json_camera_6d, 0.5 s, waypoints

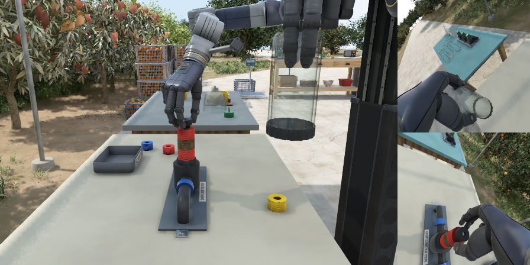R -29 -30 749, 1 96 28, -58 24 -78, 37, tips 15 21 124, 24 73 125, 6 73 125, -10 40 66, -22 39 59. L 119 -95 374, 1 96 27, 25 -27 93, 50, tips 18 -14 124, 24 -79 125, 7 -78 125, -10 -43 56, -22 -41 51. Base. Camera 369, -1 -96 -27
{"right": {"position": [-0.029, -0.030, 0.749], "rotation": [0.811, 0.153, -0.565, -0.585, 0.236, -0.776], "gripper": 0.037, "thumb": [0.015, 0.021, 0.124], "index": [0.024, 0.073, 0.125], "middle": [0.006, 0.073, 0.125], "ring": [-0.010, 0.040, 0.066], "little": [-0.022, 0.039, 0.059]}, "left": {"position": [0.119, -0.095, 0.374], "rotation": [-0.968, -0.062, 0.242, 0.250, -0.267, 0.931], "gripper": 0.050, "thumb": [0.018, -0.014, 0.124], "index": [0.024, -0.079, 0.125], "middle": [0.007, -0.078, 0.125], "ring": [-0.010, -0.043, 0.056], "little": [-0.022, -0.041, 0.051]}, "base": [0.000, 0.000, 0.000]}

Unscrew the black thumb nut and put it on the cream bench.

{"right": {"position": [-0.030, -0.031, 0.748], "rotation": [-0.045, 0.271, -0.962, -0.999, -0.001, 0.046], "gripper": 0.037, "thumb": [0.015, 0.021, 0.124], "index": [0.024, 0.074, 0.125], "middle": [0.006, 0.073, 0.125], "ring": [-0.010, 0.040, 0.066], "little": [-0.021, 0.039, 0.060]}, "left": {"position": [0.119, -0.095, 0.374], "rotation": [-0.968, -0.062, 0.242, 0.250, -0.268, 0.931], "gripper": 0.035, "thumb": [0.021, -0.064, 0.104], "index": [0.021, -0.050, 0.118], "middle": [0.006, -0.052, 0.116], "ring": [-0.010, -0.043, 0.056], "little": [-0.021, -0.041, 0.051]}, "base": [0.000, 0.000, 0.000]}
